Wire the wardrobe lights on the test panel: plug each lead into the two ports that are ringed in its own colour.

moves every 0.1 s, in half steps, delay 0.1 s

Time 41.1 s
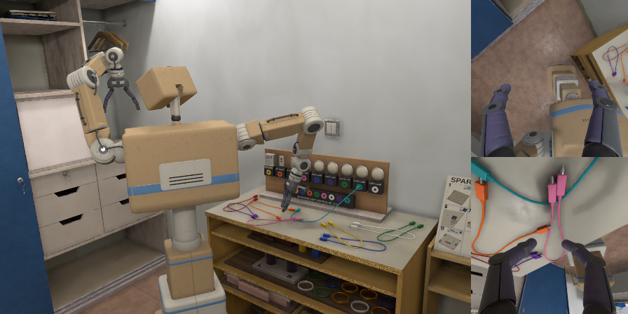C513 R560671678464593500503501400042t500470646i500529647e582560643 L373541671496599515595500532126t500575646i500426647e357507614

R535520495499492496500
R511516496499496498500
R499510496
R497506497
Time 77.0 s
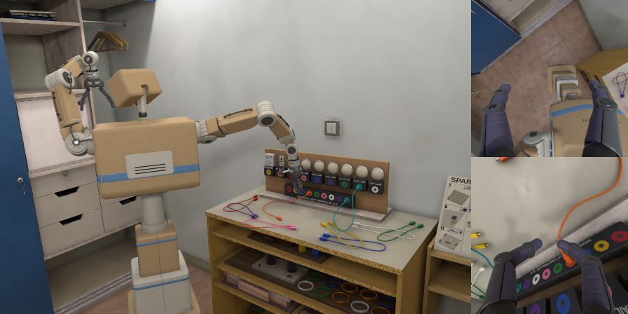C513 R574661703514599505495496600024t500480646i500520647e536554668 L328541715495599515595500532126t500575646i500426647e312507658

R438510443492586501500
R439514445491586499500
R443516447492582497500e501518480
R443522447491580495500
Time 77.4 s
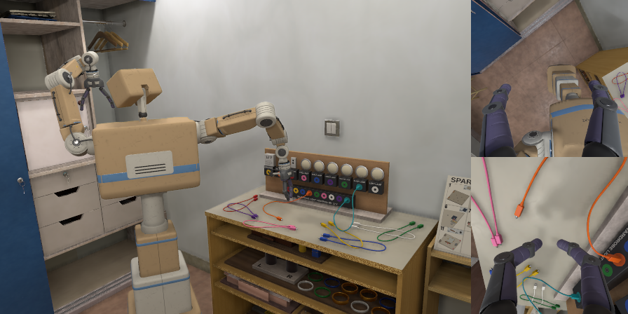C513 R560665690512599489561501579024t500480646i500520647e535556663 L328541715495599515595500532126t500575646i500426647e312507658

R445528449491572493500
R459532461493550492500
R473532476495530493500
R487526488497514497500
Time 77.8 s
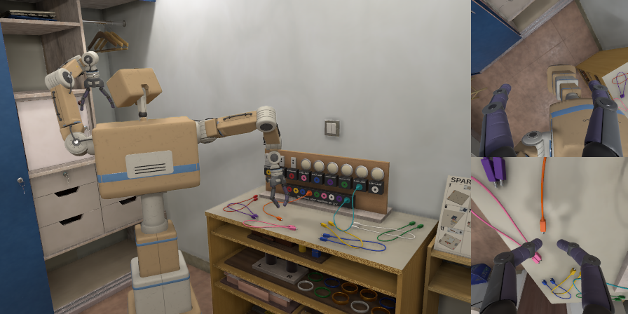C513 R552671682511597480586500551024t500480646i500520647e536561663 L328541714495599515595500532126t500575646i500426647e312507658

R494516496499504498500
R499508496499502498500
R499504498
hold
